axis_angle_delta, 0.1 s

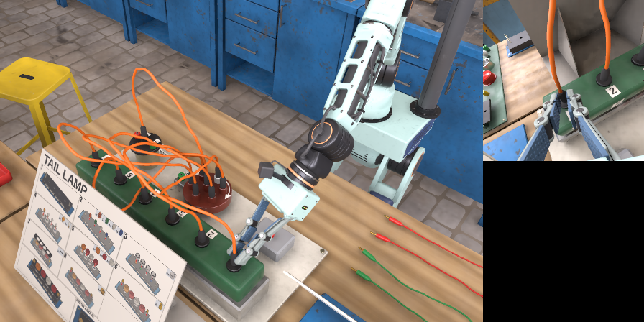R 715 90 148, 70 -18 -69, -26 -97 -2, 14. Base. Camera 1143 438 905, -57 -47 -68, -65 76 2

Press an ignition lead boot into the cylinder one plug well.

position: 0.0 0.0 -1.5; rotation: 0.01 1.00 -0.04 1.1; gripper: 0.0
base: 0.0 0.0 0.0
